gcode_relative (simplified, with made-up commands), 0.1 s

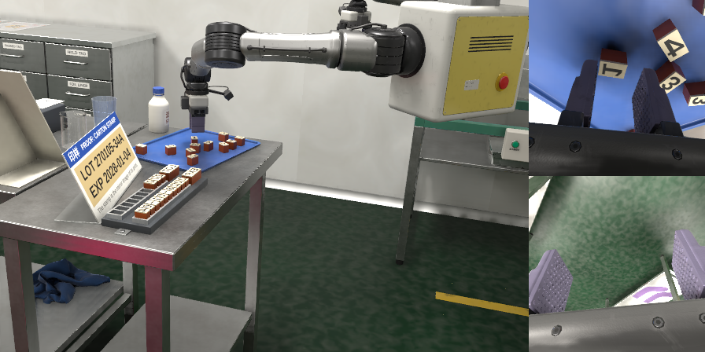R 562 -109 301, 0 0 -100, 0 -100 0, 94. L 542 484 67, -1 0 -100, -96 29 1, 35. Base. Camera -1077 1242 572, 80 -50 -35, -51 -86 5

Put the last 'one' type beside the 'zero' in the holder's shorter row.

T2 G91 G1 X0.5 Y-0.6 Z-1.2 A0.0 B0.0 C-0.1 S35.2
